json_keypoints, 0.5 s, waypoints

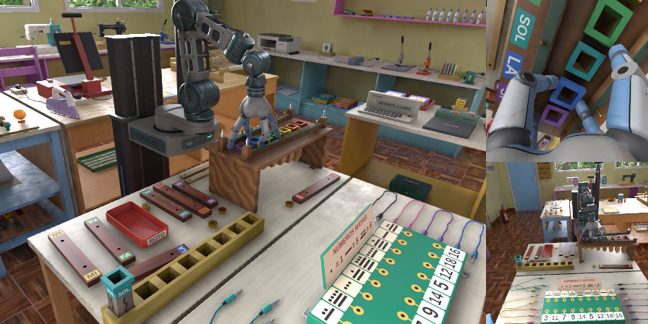R 453 37 201, 1 5 -100, 95 -32 -1, 45, tips 0 -31 157, 98 0 156, 0 33 157, -97 0 156. Base. Camera 1100 -846 642, -56 71 -44, 77 63 5
{"arm": {"points": [451.9, 31.6, 321.3, 422.5, 47.9, 201.6, 484.0, 26.9, 201.3], "thumb": [0.0, -31.0, 157.1], "index": [97.7, 0.0, 155.6], "middle": [0.0, 33.0, 157.1], "ring": [-97.2, 0.0, 155.5]}, "base": [0.0, 0.0, 0.000]}

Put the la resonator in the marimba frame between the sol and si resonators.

{"arm": {"points": [451.9, 31.8, 321.6, 417.9, 49.3, 201.8, 488.9, 25.2, 201.7], "thumb": [0.0, -37.0, 157.2], "index": [105.2, 0.0, 151.6], "middle": [0.0, 37.3, 157.3], "ring": [-104.2, 0.0, 152.0]}}
